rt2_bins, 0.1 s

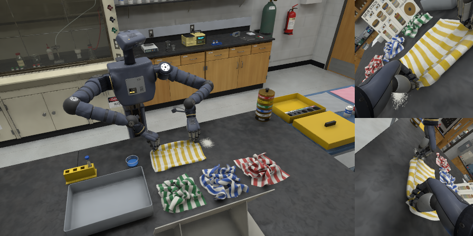R 485 -23 34, 6 -2 -100, 34 94 0, 0, tips 15 42 124, 21 58 125, 3 52 127, -13 48 122, -27 50 109. L 512 213 33, 0 0 -100, -96 27 0, 0, tips 15 -39 126, 20 -54 126, 3 -51 127, -12 -47 122, -28 -49 109. Base. Camera 1549 -281 899, -79 31 -52, 40 92 -5

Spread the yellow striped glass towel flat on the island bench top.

0 131 127 141 131 130 121 255 128 128 128 128 128 128 128 128 128 128 128 128 128 128 128 131 128 141 127 127 128 254 128 128 128 128 128 128 128 128 128 128 128 128 128 128 128 128 128 128
